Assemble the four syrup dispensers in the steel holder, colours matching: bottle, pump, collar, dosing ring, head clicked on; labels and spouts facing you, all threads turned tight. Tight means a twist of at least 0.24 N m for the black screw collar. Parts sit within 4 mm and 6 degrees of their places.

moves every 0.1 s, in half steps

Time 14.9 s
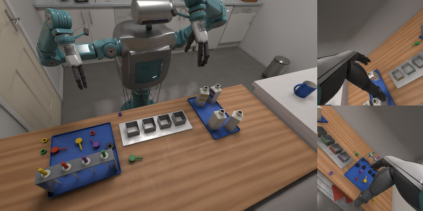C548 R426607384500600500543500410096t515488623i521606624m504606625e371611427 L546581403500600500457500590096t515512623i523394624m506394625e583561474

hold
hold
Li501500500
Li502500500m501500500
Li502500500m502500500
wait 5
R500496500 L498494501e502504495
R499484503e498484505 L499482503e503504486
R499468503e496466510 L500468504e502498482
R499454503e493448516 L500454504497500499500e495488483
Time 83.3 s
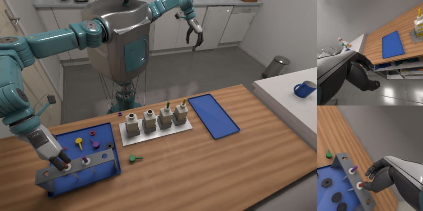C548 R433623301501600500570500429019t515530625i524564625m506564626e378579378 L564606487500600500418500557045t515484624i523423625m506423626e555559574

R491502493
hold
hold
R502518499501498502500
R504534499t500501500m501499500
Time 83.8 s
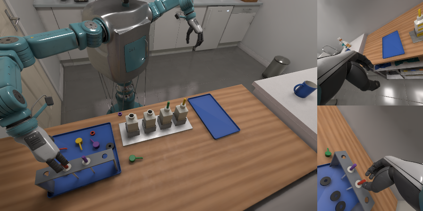C548 R432624300500600500571500429019t515530625i524564625m506564626e379579378 L564605487500600500418500557045t515484624i523423625m506423626e555559574

R504540499t500505499i500498500m500497499
R502534499t500503500m500497500
R500522500t500505500i500495500m500495500
R500512500t500504500i500495500m500495500
Rt500505500i500494500m500495500
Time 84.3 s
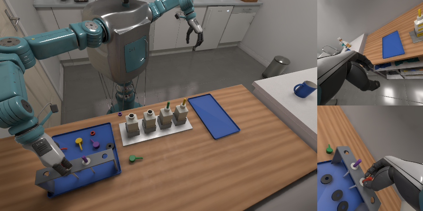C548 R432632300500600500571501430010t515534625i524560626m506560626e379579377 L564605487500600500418500557045t515484624i523423625m506423626e555559574

Rt500505500i500494500m500495500
Rt500499500i500494500m500495500
Rt500502499m500499499
Rt500507498i499498499m500498498
Rt501513496i499498498m500497498
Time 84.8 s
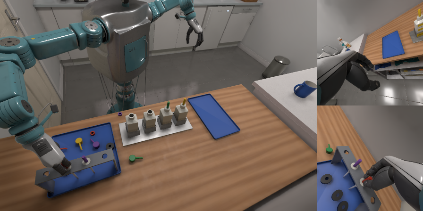C548 R432632300500600500571501430004t515536625i524554626m506556625e379579377 L564605487500600500418500557045t515484624i523423625m506423626e555559574

R500498500
R500486500t501509497
R500468500i499496499m500495498
R500434500
R500402500
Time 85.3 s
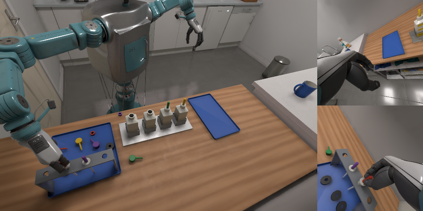C548 R432625300500600500571500430002t516538624i524555626m507556626e379579377 L564605487500600500418500557045t515484624i523423625m506423626e555559574

R500386500
R503386501t501509497i499495498m499494497
R516394513t501510497
R531406529t501511497i498494498m499493497
R550432551t501512496
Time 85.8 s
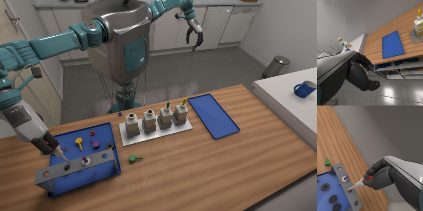C548 R436596303500600500571500430001t516538624i524554625m506556625e385579373 L564605487500600500418500557045t515484624i523423625m506423626e555559574

R570460567m500494497
R580480578
R583488579
R584494581
R584498581
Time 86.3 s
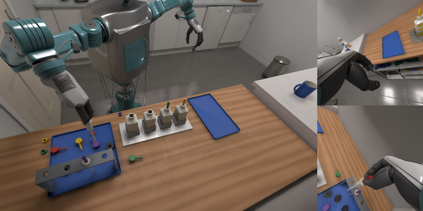C548 R456589322499600500571500429001t516539624i524555626m507556625e387579371 L564605487500600500418500557045t515484624i523423625m506423626e555559574

R584502581
R583504579t500511496
R583506579e551502476 Le499500498
R583506579
R583506579
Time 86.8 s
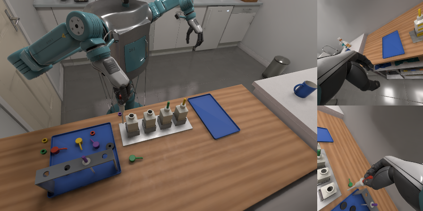C548 R479590344499600500571500429001t516539624i524555626m507556625e400580365 L564606487500600500418500557045t515484624i523423625m506423626e555559574

R583510579
R583510579
R580512576
R560510558
R537506535
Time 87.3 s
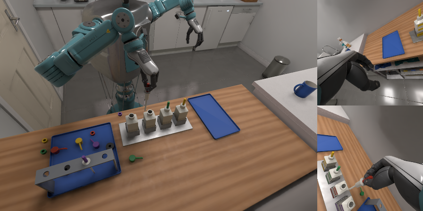C548 R499593363499600500571501429001t516539624i524555626m507556625e422581360 L564606487500600500418500557045t515484624i523423625m506423626e555559574

R521504520t499510496
R514502514
R510502509
hold
hold
